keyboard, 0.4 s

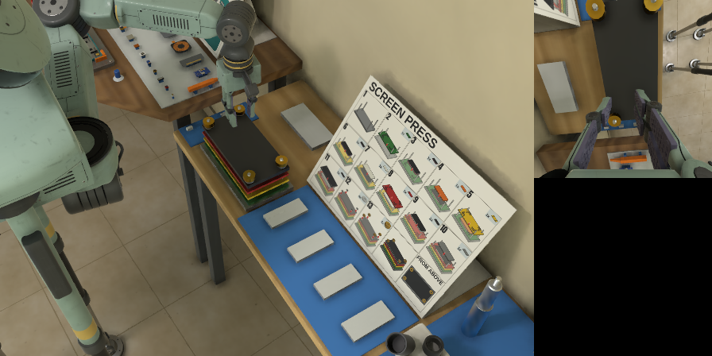R -67 959 994, 0 100 0, -91 0 -41, 36. Camera 1099, -1 77 64, 100 1 0

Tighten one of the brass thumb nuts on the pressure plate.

> d9 s73 q41
